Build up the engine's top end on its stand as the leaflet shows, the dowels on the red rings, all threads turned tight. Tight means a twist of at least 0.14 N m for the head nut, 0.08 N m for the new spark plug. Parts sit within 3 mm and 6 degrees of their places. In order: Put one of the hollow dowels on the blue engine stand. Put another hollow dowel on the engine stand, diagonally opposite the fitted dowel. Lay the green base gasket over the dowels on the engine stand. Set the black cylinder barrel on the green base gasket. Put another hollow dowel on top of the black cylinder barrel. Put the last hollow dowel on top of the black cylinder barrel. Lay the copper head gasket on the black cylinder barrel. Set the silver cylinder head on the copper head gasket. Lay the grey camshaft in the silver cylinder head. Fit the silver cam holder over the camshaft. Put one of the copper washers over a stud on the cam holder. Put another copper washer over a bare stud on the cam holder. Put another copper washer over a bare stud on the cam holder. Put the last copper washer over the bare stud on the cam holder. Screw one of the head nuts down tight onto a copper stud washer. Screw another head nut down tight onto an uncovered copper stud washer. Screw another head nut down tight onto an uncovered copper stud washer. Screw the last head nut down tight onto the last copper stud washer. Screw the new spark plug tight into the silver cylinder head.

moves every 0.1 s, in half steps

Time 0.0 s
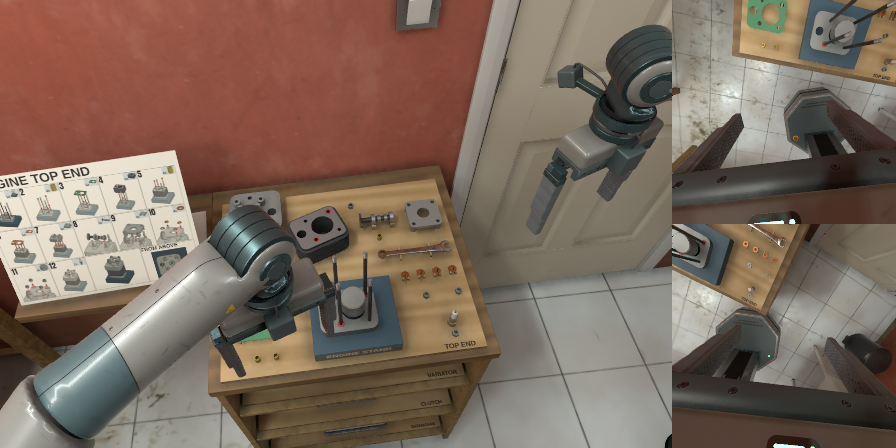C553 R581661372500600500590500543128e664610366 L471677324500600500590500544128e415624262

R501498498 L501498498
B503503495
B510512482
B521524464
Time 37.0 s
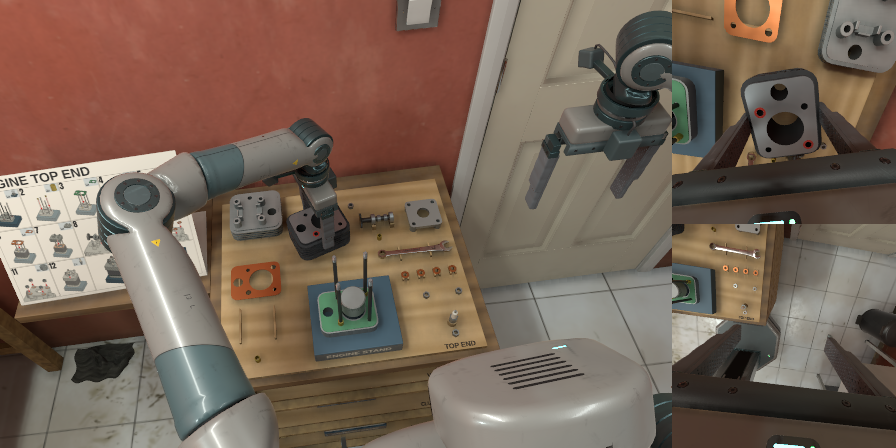C553 R585662379500600500599500512128e661610346 L477733418500600500457500590096e420642359

L519340437500512500500e484416466
L520342436500512500500e490414465
L520346436500512500500e493418465
L520348433500512500500e492420462
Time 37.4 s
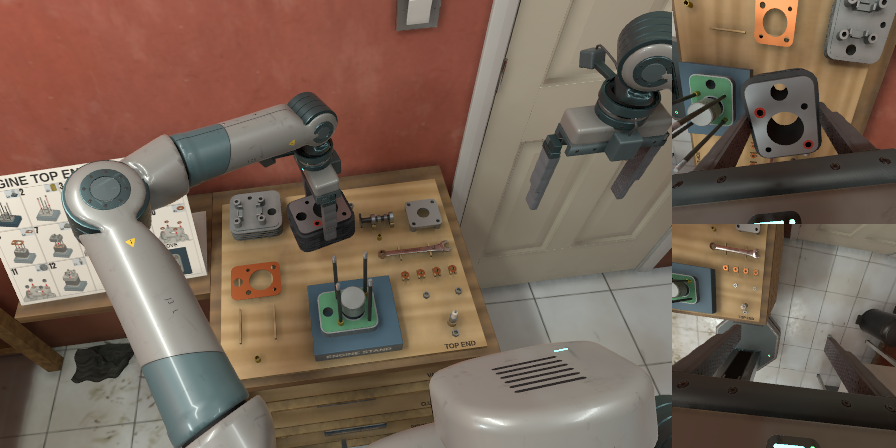C553 R585661379500600500599500512128e661610346 L480711409500600500462500593096e417629353

L522350430500514500500e495422462
L524356421500514500500e496426461
L528366411500516500500e496428458
L532386394500520500500e493438458
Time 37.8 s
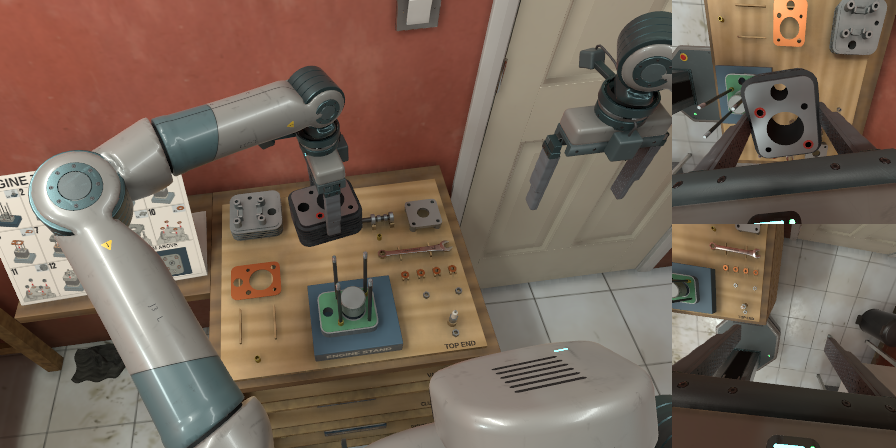C553 R585661379500600500599500512128e661610346 L484688396500600500470500595096e416617347

L536412379500524500500e491446458
L540444364500526500500e491456464
L540474362500526500500e492468472
L533506389500520500500e495488488
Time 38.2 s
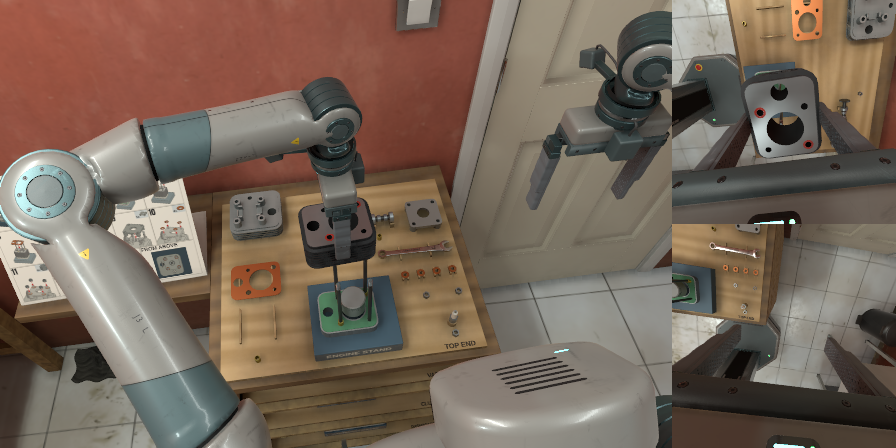C553 R585661379500600500599500512128e661610346 L491680377500600501483499599096e414610341

L522528424500514500500e497504500
L511530459e499512507
Le499510507
hold
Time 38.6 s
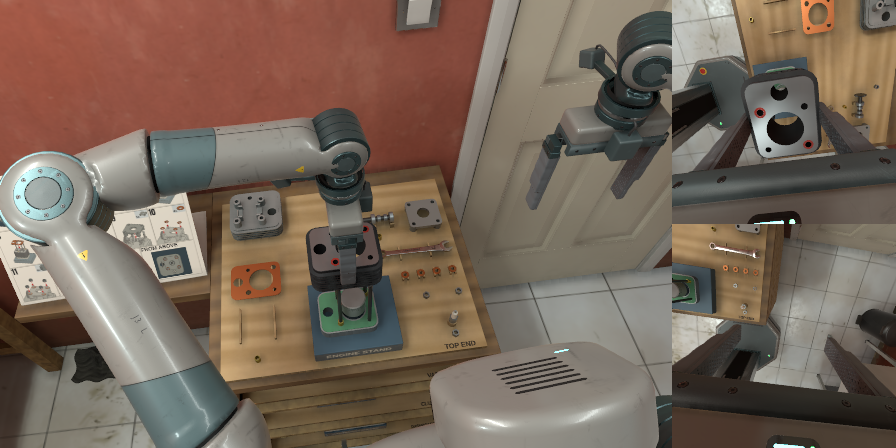C553 R585662379500600500599500512128e661610346 L493685370500600500488500599096e413611341

hold
hold
hold
L503492497
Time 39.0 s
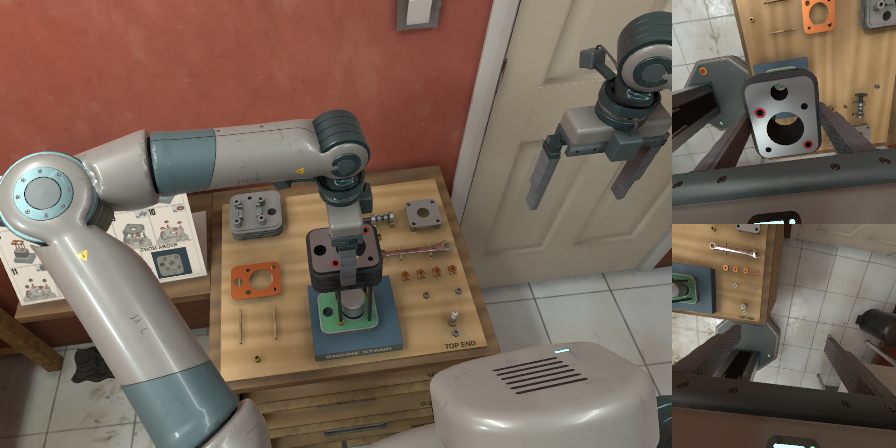C553 R585661379500600500599500512128e661610346 L493686370500600500488500599096e413611341

L503496497
L504500495
L501506496
L501522496e502514510
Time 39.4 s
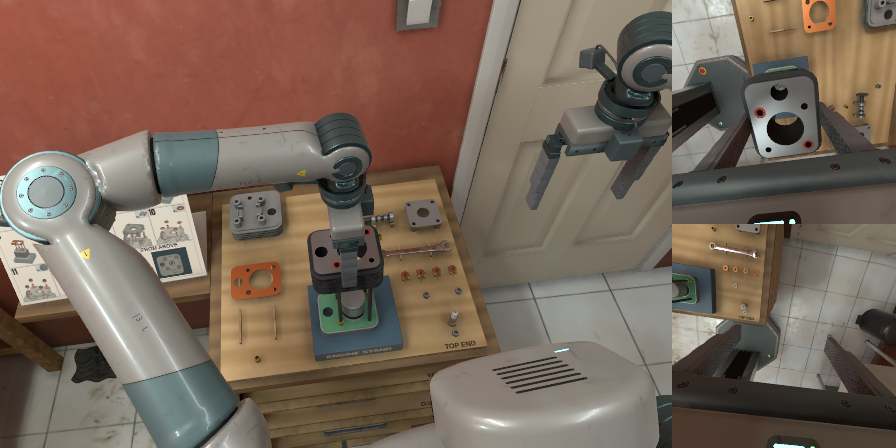C553 R585661379500600500599500512128e661610346 L493687370500600500488500599096e413611341

L498542496e501522514
L500570497500500500500e502536523
L500586497e503544528
L500598497e501554533
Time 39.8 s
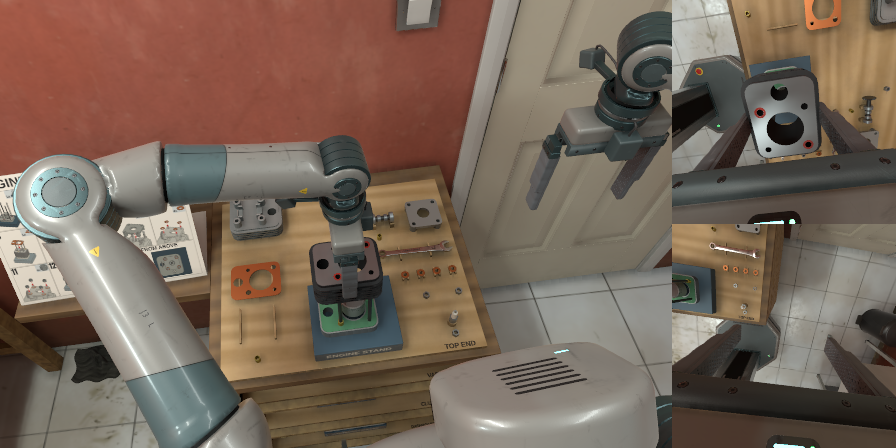C553 R585661379500600500599500512128e661610346 L493699370500600500488500599096e413616344

L499598494e504554532
L499584494e505548528
L499566494e505540522
L501554496e505534519
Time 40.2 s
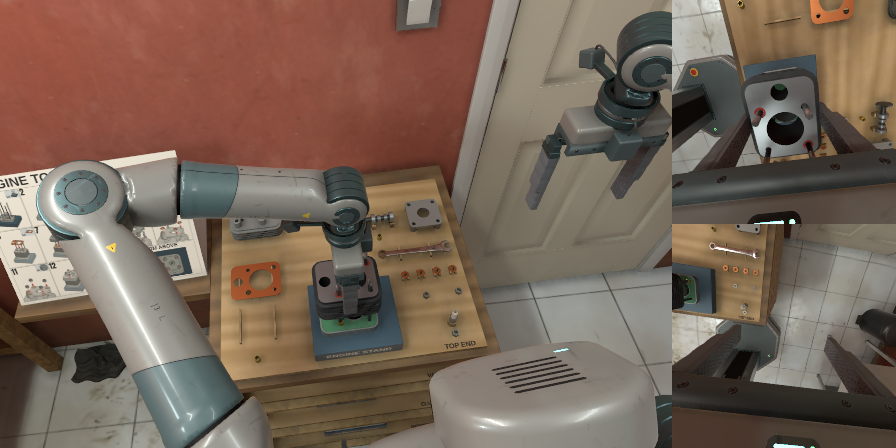C553 R585661379500600500599500512128e661610346 L493714370500600500488500599096e414624349

L500550497e506534518
L500550497e504532517
L500548497e507532516
L500540497e507526514
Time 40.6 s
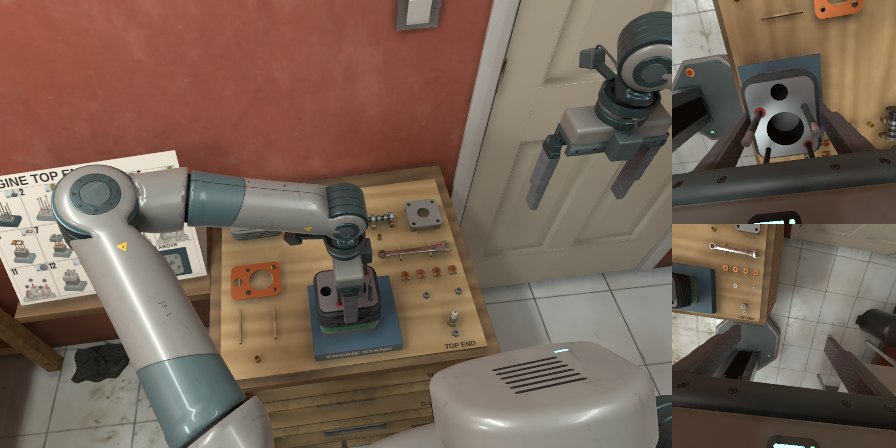C553 R585661379500600500599500512128e661610346 L493723370500600500488500599096e414629351

L499530494e504526511
L499516494e501514506
Le500508503
hold
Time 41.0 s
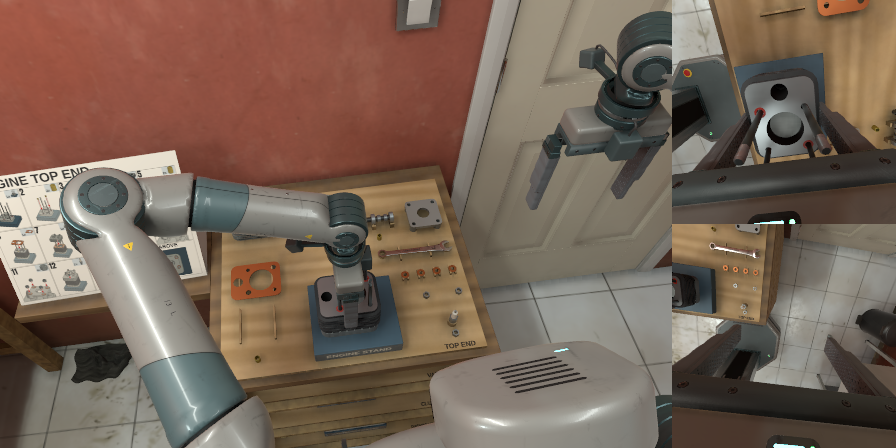C553 R585661379500600500599500512128e661610346 L493727370500600500488500599096e415632353

hold
hold
L500498497500502500516
hold
hold
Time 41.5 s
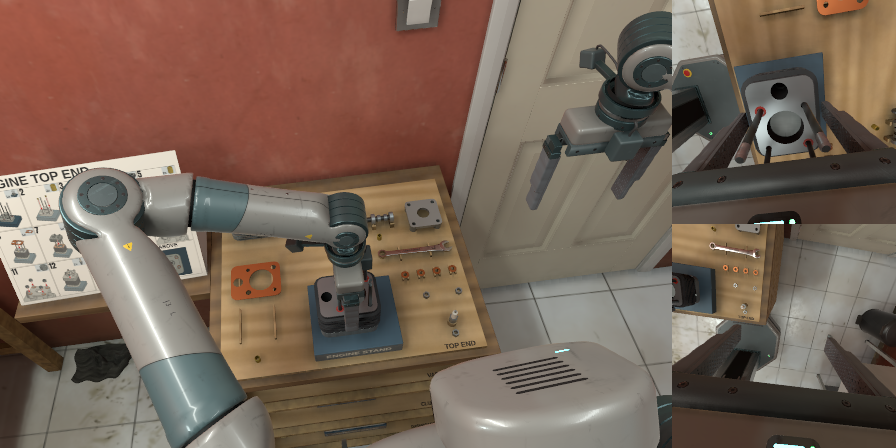C553 R585661378500600500599500512128e661610346 L493726369500600501488499599112e414632353

hold
hold
hold
L500488497
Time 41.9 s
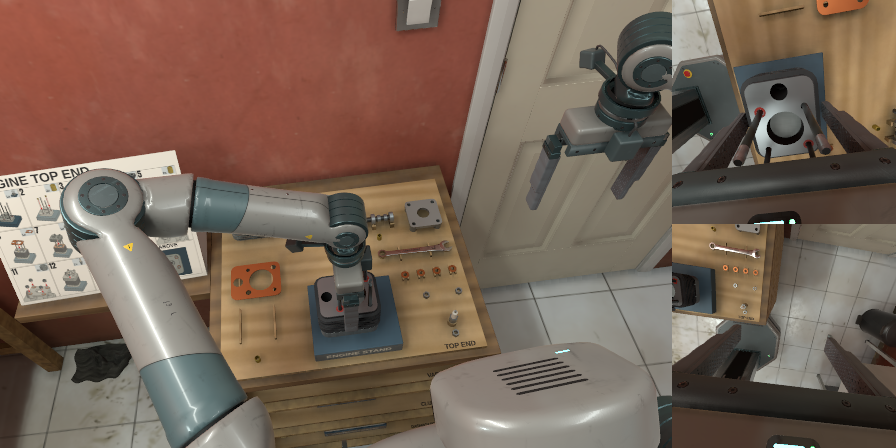C553 R585662379500600500599500512128e661610346 L493727370500600500489500599112e414632353

L500466497e499478492
L500434497e497458482
L500400497e495440472
L491378495e488434461
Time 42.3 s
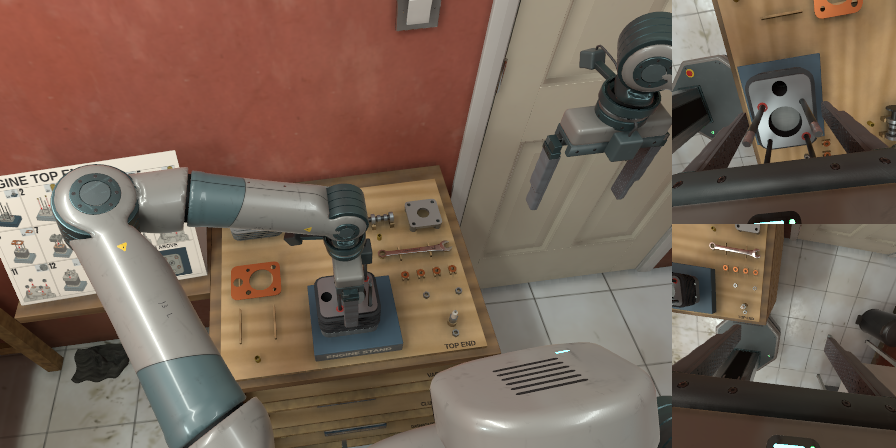C553 R585662379500600500599500512128e661610346 L493720369500600500488500599112e414627351

L479372488e474434450
L454404477
L427462465
L407522456
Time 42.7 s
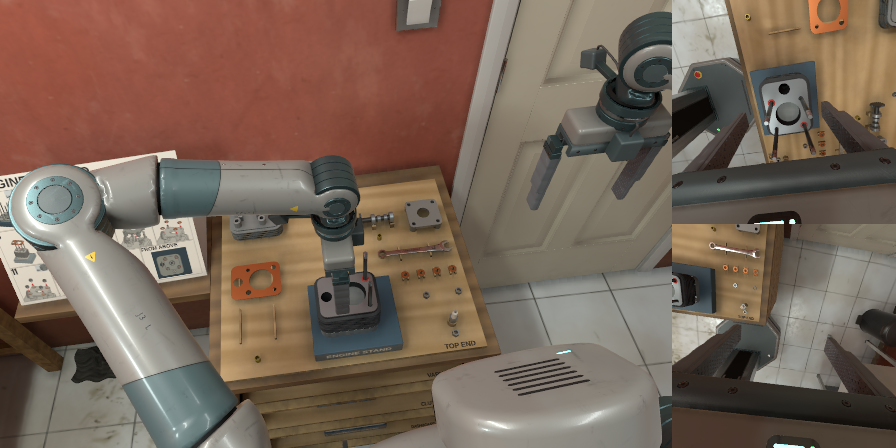C553 R585661378500600500599500512128e661610346 L488704367500600501488499599112e408619342

L398564454
L396586452497498500460e411566441
L399592452499498502460e415570439
L400594451499498502460e416572432
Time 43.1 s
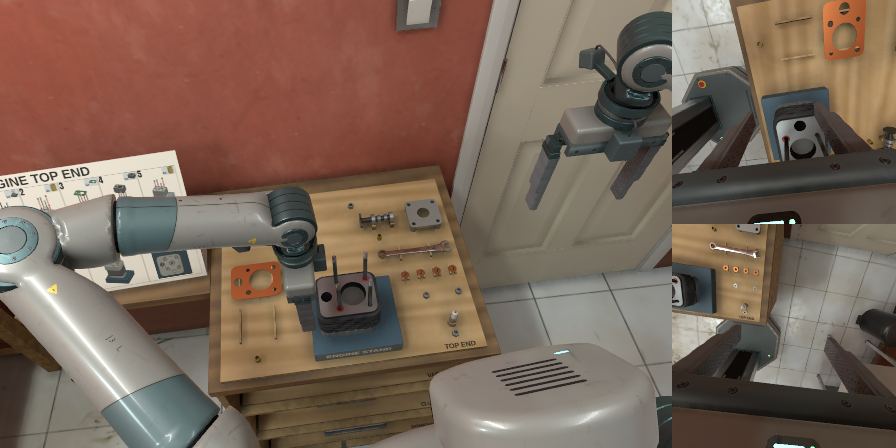C553 R585661379500600500599500512128e661610346 L472715360500600500488500599075e394629333

L400594451500500500460e419576425
L399596452500500500462e425576419
L401594454
L409586456
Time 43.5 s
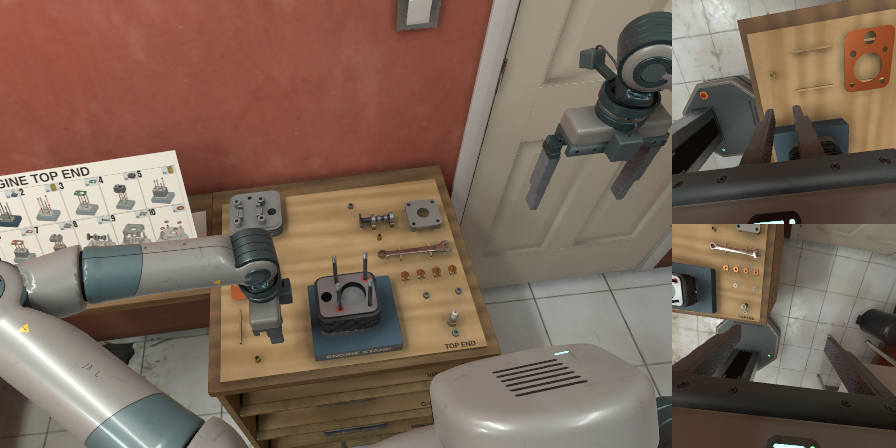C553 R585661378500600500599500512128e661611346 L457730353500600500488500599028e382640320

L424572463
L445552472
L467530483
hold
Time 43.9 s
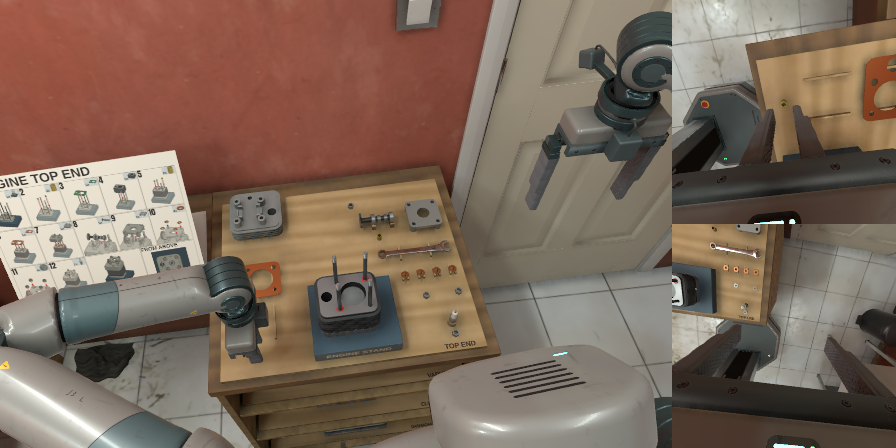C553 R584661378500600500599500512128e661611346 L448739349501600500488500599028e375648310

hold
hold
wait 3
L503498500
hold
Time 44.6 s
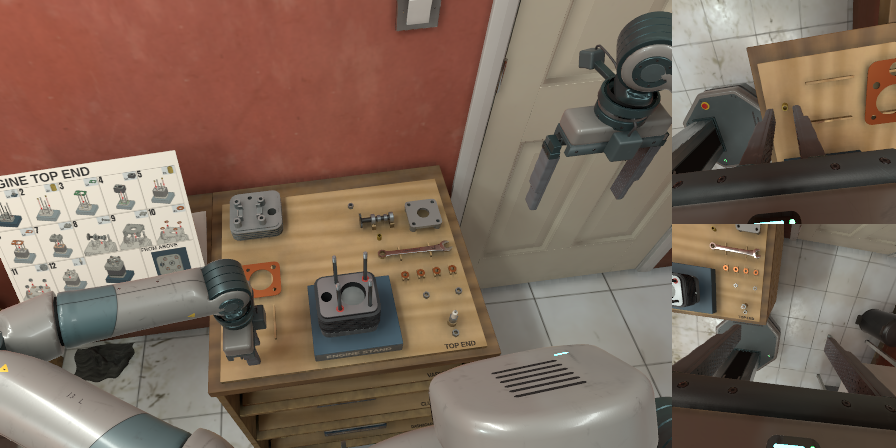C553 R585661378500600500599500512128e661611346 L446740348500600500488500599028e375649309

hold
hold
L501498498
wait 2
L501512498
L501528498
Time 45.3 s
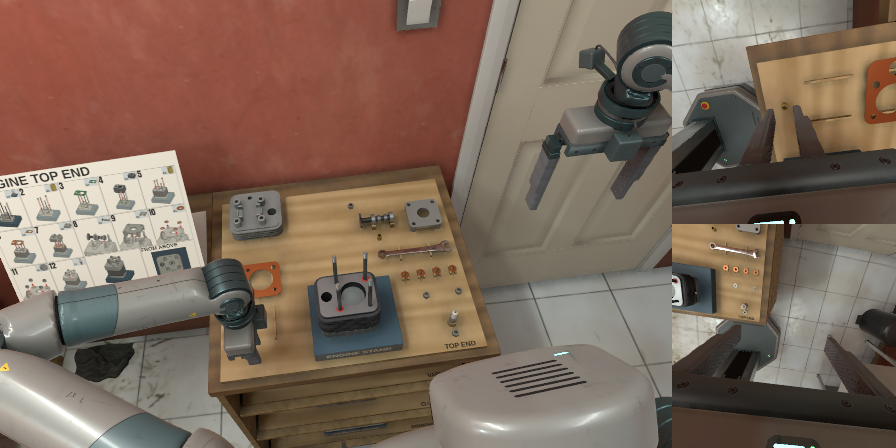C553 R585661378500600500599500512128e661611346 L447740348500600500488500599028e375649310

L501544498
L500554500e506524518
L500548500e506516518
L501536498e506512515
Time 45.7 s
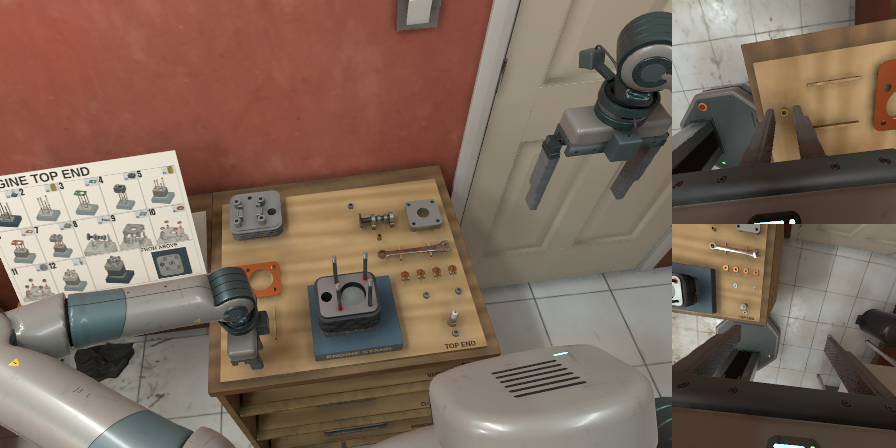C553 R585661379500600500599500512128e661611346 L447748349500600500488500599028e376652312

L500520497
hold
hold
L501500498500500500480
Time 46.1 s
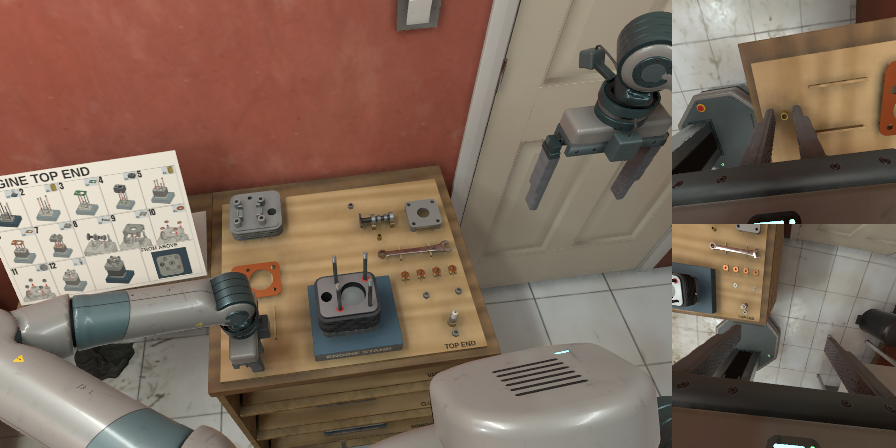C553 R585661378500600500599500512128e661610346 L447751348500600500488500599028e376653313

hold
hold
hold
L501496498
L503476500502500501496
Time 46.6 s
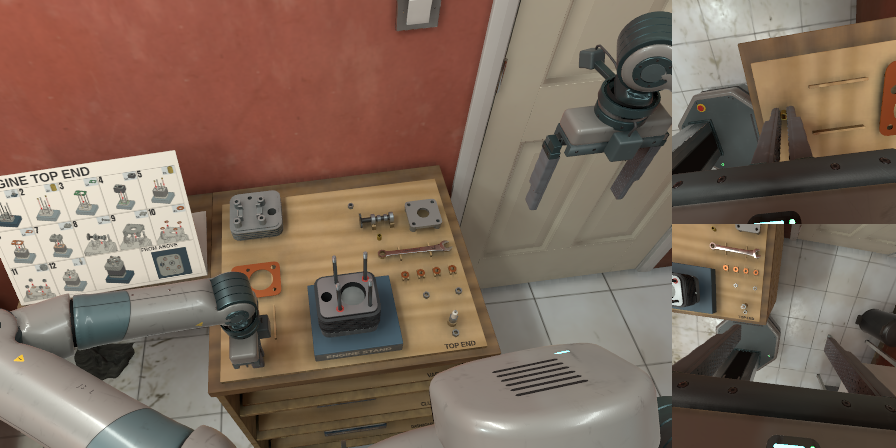C553 R585661378500600500599500512128e661610346 L447751349500600500488500599010e376653313

L509452502
L526420506500500500504
L545396512
L560380516e537424544
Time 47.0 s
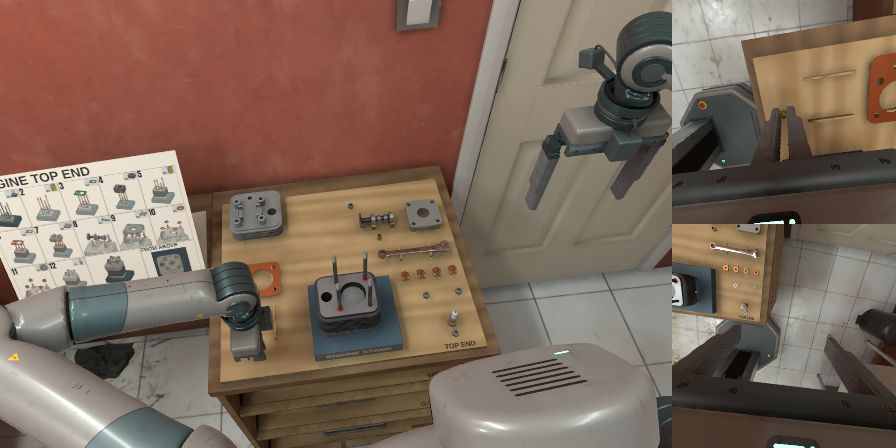C553 R584661378500600500599500512128e661610346 L449743349500600500488500599010e377648314

L568374518e544416550
L573370519e551410551
L574370518e552412546
L574370518500500500500e559410544
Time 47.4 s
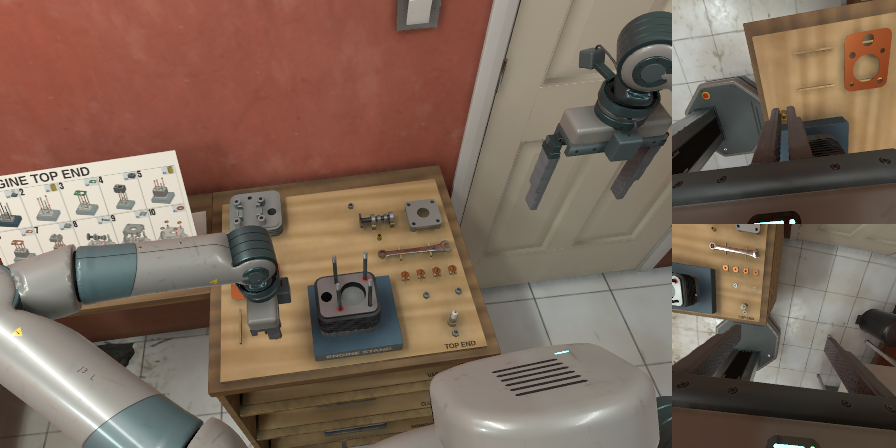C553 R585661379500600500599500512128e661610346 L460722353500600500488500599010e384635321

L576372519e562410541
L579374521e568412541
L586380522e573416543
L599398525e586424553
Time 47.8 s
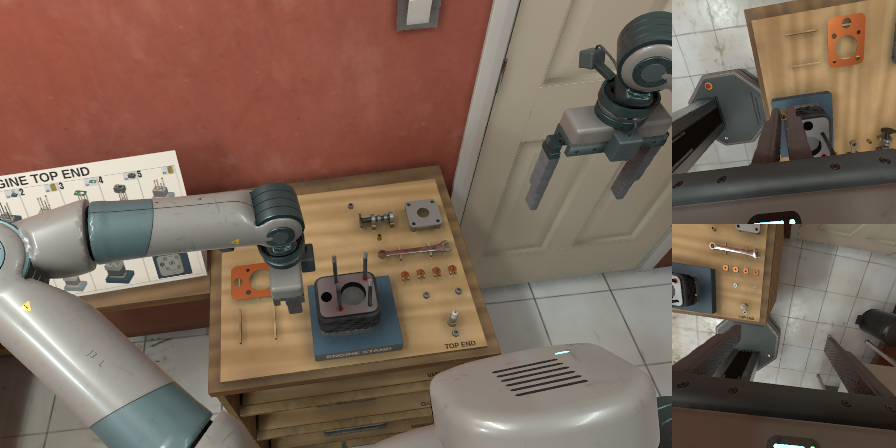C553 R585661378500600500599500512128e661610346 L470705356500600500488500599010e394621328

L606422529e595434561
L599460525
L579492521
L548506511
